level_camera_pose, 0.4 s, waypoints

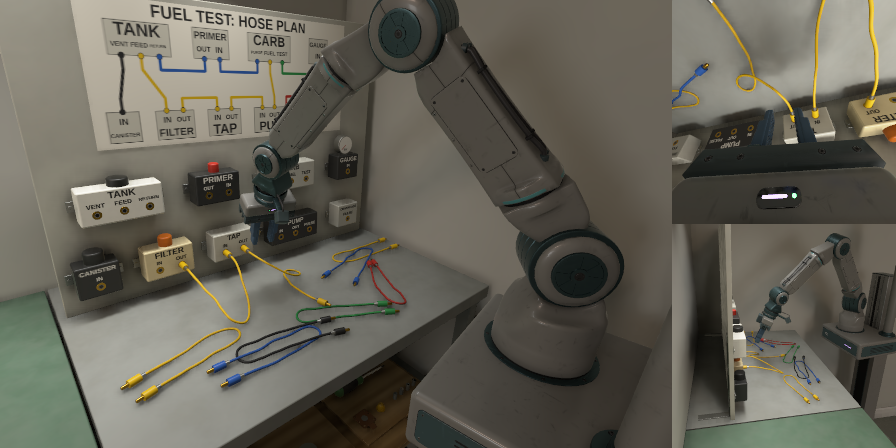R -153 372 836, -20 92 35, -87 0 -49, 28. Camera 509, 2 37 93, 100 -4 0
R462593459480592535413500451028

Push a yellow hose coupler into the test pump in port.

R462595460501591542400500503028
